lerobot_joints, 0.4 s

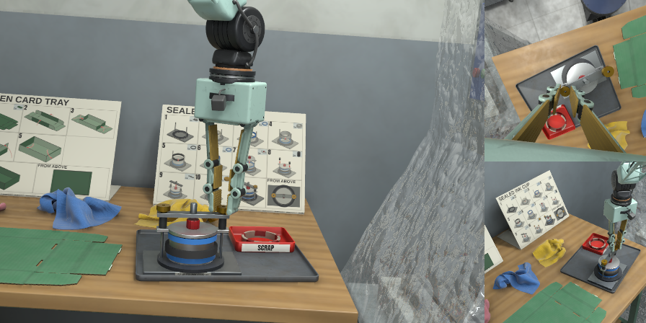R joints 43 45 88 0 46 -18, 659 -592 142, 0 0 -100, 42 91 0, 25. Torso joints 143. Camera -554 -596 451, 98 -2 -18, -1 -100 7
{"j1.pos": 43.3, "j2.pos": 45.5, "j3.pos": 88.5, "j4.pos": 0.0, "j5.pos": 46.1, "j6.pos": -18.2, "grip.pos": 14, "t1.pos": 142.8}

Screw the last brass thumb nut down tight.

{"j1.pos": 43.3, "j2.pos": 45.4, "j3.pos": 88.5, "j4.pos": 0.1, "j5.pos": 46.1, "j6.pos": 19.3, "grip.pos": 8, "t1.pos": 142.8}
